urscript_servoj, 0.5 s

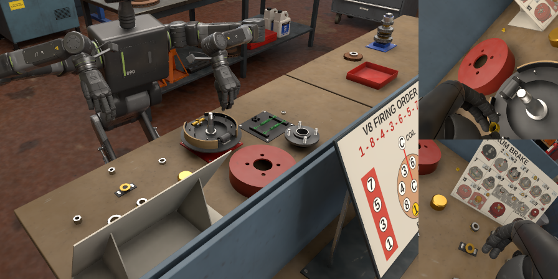R joints 131 69 -95 128 84 -85 60, 421 -262 1042, 0 0 -100, 100 -2 0, 43, tips 15 17 125, 23 76 125, 7 76 125, -10 41 66, -21 39 60. L joints 104 48 -84 119 66 -81 65, 491 146 961, 0 0 -100, -99 13 0, 7, tips 15 -35 124, 25 -59 125, 6 -55 125, -10 -43 58, -21 -41 52. Torso joints 210. Base. Camera 1436 -537 1639, -68 44 -58, 56 83 -3
servoj([2.2925, 1.2025, -1.6646, 2.2295, 1.4616, -1.4858, 1.0496]) # right
rq_move(140) # right
set_thumb([0.015, 0.017, 0.125]) # right
set_index([0.023, 0.076, 0.125]) # right
set_middle([0.007, 0.076, 0.125]) # right
set_ring([-0.010, 0.041, 0.066]) # right
set_little([-0.021, 0.039, 0.060]) # right
servoj([1.8205, 0.8401, -1.4747, 2.0800, 1.1559, -1.4079, 1.1335]) # left
rq_move(236) # left
set_thumb([0.015, -0.035, 0.124]) # left
set_index([0.025, -0.059, 0.125]) # left
set_middle([0.006, -0.055, 0.125]) # left
set_ring([-0.010, -0.043, 0.058]) # left
set_little([-0.021, -0.041, 0.052]) # left
set_torso([0.210])
set_base([0.000, 0.000, 0.0000])

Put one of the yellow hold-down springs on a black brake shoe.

servoj([2.2927, 1.2015, -1.6648, 2.2294, 1.4612, -1.4864, 1.0501]) # right
set_ring([-0.010, 0.041, 0.065]) # right
servoj([1.7587, 0.8729, -1.5035, 2.1101, 1.0768, -1.3790, 1.1633]) # left
rq_move(255) # left
set_thumb([0.016, -0.041, 0.122]) # left
set_index([0.023, -0.055, 0.124]) # left
set_middle([0.006, -0.054, 0.124]) # left
set_ring([-0.010, -0.043, 0.057]) # left
set_base([0.000, 0.000, -0.0001])
